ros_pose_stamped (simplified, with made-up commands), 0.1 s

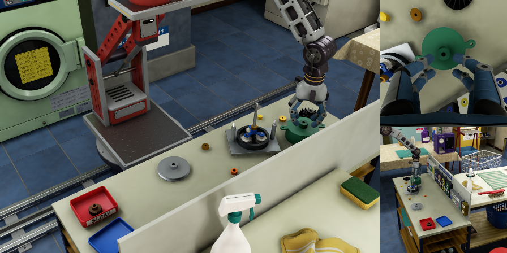R 863 178 89, 0 0 -100, 70 71 0, 36, tips 18 -26 146, 18 26 147, -18 27 147, -18 -26 147. Base. Camera 1548 -766 911, -65 45 -61, 57 82 0
pose: {position: {x: 0.8632, y: 0.1778, z: 0.0889}, orientation: {x: -0.381, y: -0.925, z: -0.002, w: 0.000}}
gripper: {position: 0.0363}
thumb: {thumb_x: 0.0183, thumb_y: -0.0261, thumb_z: 0.1464}
index: {index_x: 0.0184, index_y: 0.0262, index_z: 0.1466}
middle: {middle_x: -0.0184, middle_y: 0.0265, middle_z: 0.1466}
ring: {ring_x: -0.0184, ring_y: -0.0264, ring_z: 0.1468}
base: {forward: 0.0000, left: 0.0000, turn_left: 0.000}

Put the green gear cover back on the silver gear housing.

pose: {position: {x: 0.8632, y: 0.1778, z: 0.0709}, orientation: {x: -0.381, y: -0.925, z: -0.002, w: 0.001}}
thumb: {thumb_x: 0.0183, thumb_y: -0.0262, thumb_z: 0.1464}
index: {index_x: 0.0184, index_y: 0.0261, index_z: 0.1465}
middle: {middle_x: -0.0184, middle_y: 0.0260, middle_z: 0.1465}
ring: {ring_x: -0.0184, ring_y: -0.0265, ring_z: 0.1468}
